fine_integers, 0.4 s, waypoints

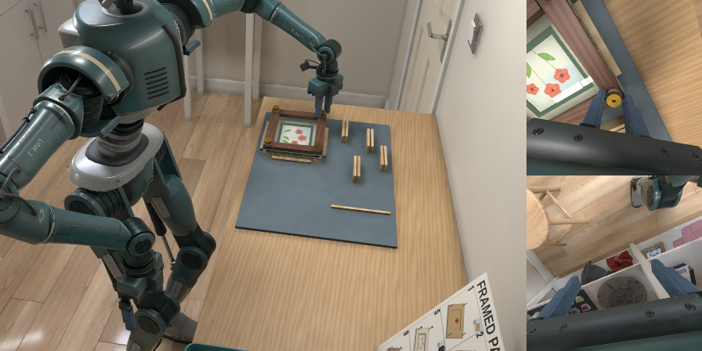R 222 -352 16, 0 -1 -100, 1 100 -1, 110. L 390 518 68, 1 1 -100, 53 85 1, 28. Base. Camera 702 -1020 1003, -25 75 -61, 94 34 4
22213,-35238,1574,-119,-31415,117,11000,38988,51850,6766,8630,30169,114,2809,0,0,0

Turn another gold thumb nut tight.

22246,-35230,1582,-119,-31415,115,11000,38945,51898,6792,16061,26939,83,1353,-5,13,0
